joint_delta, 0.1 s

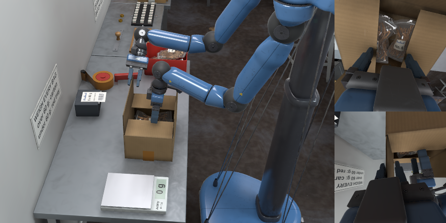R joints 6 20 79 45 -91 90, 591 -110 1020, 15 70 -70, -99 9 -13, 28. L joints -28 13 88 -2 -96 22, 491 12 954, 10 0 -100, -9 -100 0, 94. Torso joints 829. Base. Camera 470 1382 2112, -2 -77 -64, -100 0 2

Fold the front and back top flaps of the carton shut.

R500495507500498502472 L500500498500503500501 B500500500
